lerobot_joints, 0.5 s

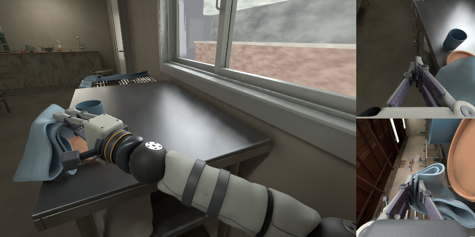R joints 96 -17 99 72 -2 7 -15, 378 384 120, 16 98 12, 2 12 -99, 10. L joints 145 106 113 120 76 110 34, 270 558 161, 59 41 -69, 57 -82 0, 0. Torso joints 391. Head 21 25. Camera 142 32 285, 85 32 -43, 35 -94 0
{"right_j1.pos": 96.4, "right_j2.pos": -17.4, "right_j3.pos": 99.4, "right_j4.pos": 72.2, "right_j5.pos": -2.0, "right_j6.pos": 6.6, "right_j7.pos": -15.4, "right_grip.pos": 9, "left_j1.pos": 145.2, "left_j2.pos": 105.7, "left_j3.pos": 113.2, "left_j4.pos": 119.9, "left_j5.pos": 75.6, "left_j6.pos": 110.1, "left_j7.pos": 34.2, "left_grip.pos": 0, "t1.pos": 391.4, "pan.pos": 20.6, "tilt.pos": 25.3}

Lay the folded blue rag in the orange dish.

{"right_j1.pos": 96.1, "right_j2.pos": -15.6, "right_j3.pos": 99.6, "right_j4.pos": 64.9, "right_j5.pos": -2.2, "right_j6.pos": -1.6, "right_j7.pos": -15.3, "right_grip.pos": 5, "left_j1.pos": 145.2, "left_j2.pos": 105.7, "left_j3.pos": 113.2, "left_j4.pos": 120.0, "left_j5.pos": 75.6, "left_j6.pos": 110.1, "left_j7.pos": 34.2, "left_grip.pos": 0, "t1.pos": 391.5, "pan.pos": 20.7, "tilt.pos": 25.3}
